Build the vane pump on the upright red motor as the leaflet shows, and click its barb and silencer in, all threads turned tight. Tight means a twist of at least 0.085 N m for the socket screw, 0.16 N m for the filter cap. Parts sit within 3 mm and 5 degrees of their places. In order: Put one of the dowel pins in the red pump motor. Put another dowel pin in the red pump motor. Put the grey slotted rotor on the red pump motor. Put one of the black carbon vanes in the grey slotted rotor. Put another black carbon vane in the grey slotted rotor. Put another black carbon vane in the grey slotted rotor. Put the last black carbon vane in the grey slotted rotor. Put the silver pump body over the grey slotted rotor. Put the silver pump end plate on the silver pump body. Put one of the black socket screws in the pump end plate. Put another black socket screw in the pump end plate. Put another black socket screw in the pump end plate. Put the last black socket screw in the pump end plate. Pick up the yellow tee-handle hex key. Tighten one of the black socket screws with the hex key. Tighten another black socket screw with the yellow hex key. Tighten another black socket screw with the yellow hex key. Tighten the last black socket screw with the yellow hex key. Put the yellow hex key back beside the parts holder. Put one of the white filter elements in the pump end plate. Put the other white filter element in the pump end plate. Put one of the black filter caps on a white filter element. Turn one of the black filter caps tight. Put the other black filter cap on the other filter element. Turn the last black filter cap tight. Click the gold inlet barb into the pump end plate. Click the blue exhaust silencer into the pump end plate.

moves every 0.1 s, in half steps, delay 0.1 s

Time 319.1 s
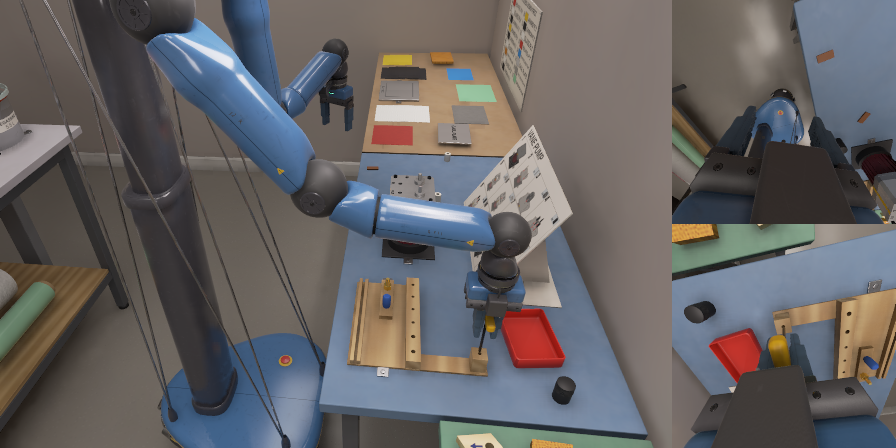C536 R563682401499600499401499512019e487608417 L493666604500600500582500442077e449627541

R500508502
R500508502
R500510500
R500512500
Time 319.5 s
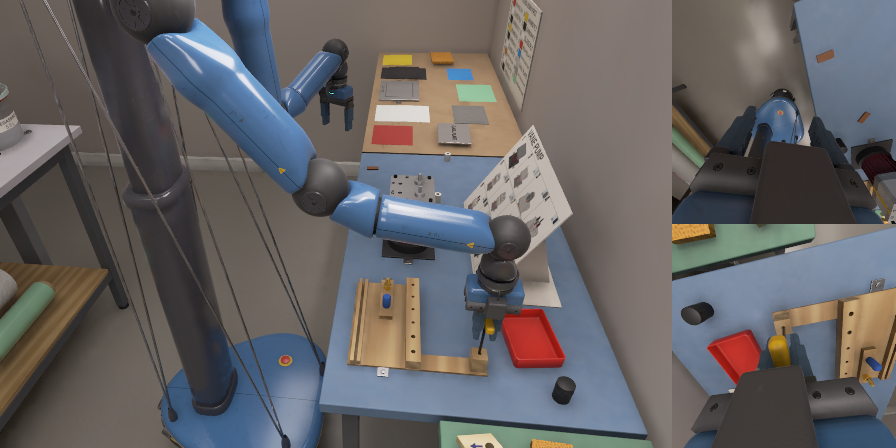C536 R563684402499600499401499513019e487607417 L493666604500600500582500442077e449627541

hold
hold
hold
R500512500
